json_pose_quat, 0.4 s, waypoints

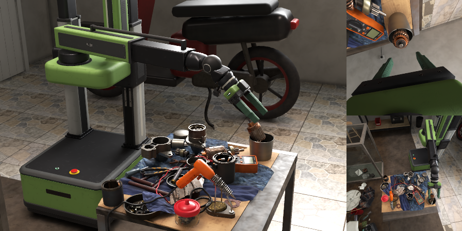R 252 932 713, 8 76 -65, -99 10 -1, 76. Camera 1964 1340 1435, -85 -37 -38, -40 92 -2
{"arm": {"position": [0.252, 0.932, 0.713], "rotation": [0.313, -0.608, 0.674, 0.278], "gripper": 0.076}}

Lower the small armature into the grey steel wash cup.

{"arm": {"position": [0.252, 0.932, 0.761], "rotation": [0.306, -0.611, 0.677, 0.272]}}
